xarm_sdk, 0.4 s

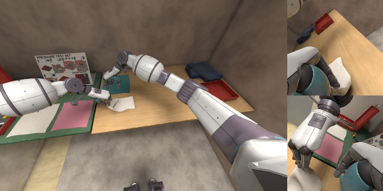R 705 162 162, -9 3 -100, -1 100 3, 25, tips 22 26 153, 22 88 154, 9 54 92. L 596 206 107, 10 -2 -99, -12 99 -3, 0, tips 22 -44 154, 25 -65 155, 9 -56 78. Base. Camera 154 -9 699, 64 -7 -77, -12 -99 0
right.set_servo_cartesian([705.3, 161.7, 161.6, 178.0, -5.1, -179.4])
right.set_gripper_position(179)
right.move_thumb(21.5, 25.7, 153.0)
right.move_index(22.4, 88.0, 154.4)
right.move_middle(8.5, 54.2, 92.4)
left.set_servo_cartesian([596.3, 206.2, 107.4, -178.1, 5.5, -172.9])
left.set_gripper_position(0)
left.move_thumb(21.8, -44.4, 154.1)
left.move_index(25.4, -65.4, 155.3)
left.move_middle(8.8, -56.1, 78.4)
base.move(0.0, 0.0, 0.0)

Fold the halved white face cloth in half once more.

right.set_servo_cartesian([699.9, 186.1, 145.7, 178.0, -5.1, -179.5])
right.set_gripper_position(182)
right.move_thumb(21.7, 26.4, 153.0)
right.move_index(22.2, 89.8, 154.7)
right.move_middle(8.5, 55.1, 93.1)
left.set_servo_cartesian([589.4, 231.3, 79.6, -178.2, 5.5, -172.9])
left.move_thumb(22.9, -62.7, 148.4)
left.move_index(27.9, -48.6, 149.4)
left.move_middle(8.8, -56.2, 78.3)
base.move(0.1, 0.0, 0.0)
